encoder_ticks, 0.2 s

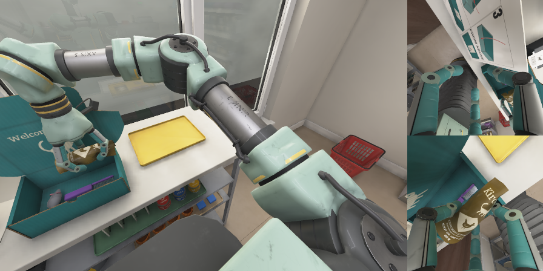R joints 110 4 -98 76 -103 108 22, 510 39 960, -1 0 -100, -97 -23 1, 44, tips 0 -36 147, 19 13 146, -26 16 146. L joints 143 42 -128 77 -98 124 -21, 490 350 1112, 0 0 -100, 100 -6 0, 52, tips 0 34 147, 30 -17 147, -30 -17 147. Torso joints 243. Base. Camera 95 -48 1287, 61 -45 -65, -59 -81 0
3304,2097,935,2912,872,3281,2300,44,0,-36,147,19,13,146,-26,16,146,3671,2524,592,2927,929,3461,1806,52,0,34,147,30,-17,147,-30,-17,147,243,0,0,2048

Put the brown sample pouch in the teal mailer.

3280,1991,934,2780,859,3281,2438,42,0,-34,147,19,11,146,-26,15,146,3671,2523,592,2926,929,3461,1807,53,0,34,147,30,-17,147,-30,-17,147,243,0,0,2048
